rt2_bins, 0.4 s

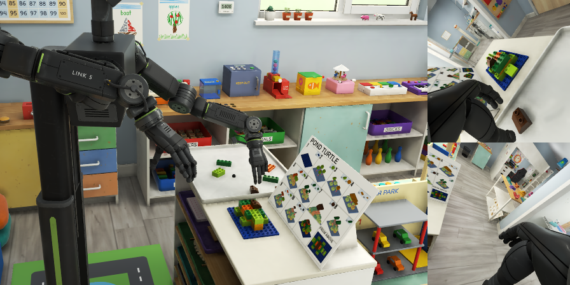R 277 -442 421, -1 0 -100, 92 -39 -1, 81, tips 13 -10 103, 18 89 104, 3 90 105, -11 90 102, -24 88 86. L 577 205 67, 14 1 -99, -7 100 0, 46, tips 13 -10 105, 20 -68 105, 5 -69 105, -9 -34 55, -18 -33 50. Base. Camera 311 -1398 910, 5 92 -40, 100 -4 5

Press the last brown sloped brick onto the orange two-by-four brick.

0 128 128 128 128 128 128 0 128 128 128 128 128 128 128 128 128 128 128 128 128 128 128 126 129 103 128 128 126 109 128 128 128 128 128 128 128 128 128 128 128 128 128 128 128 128 128 128
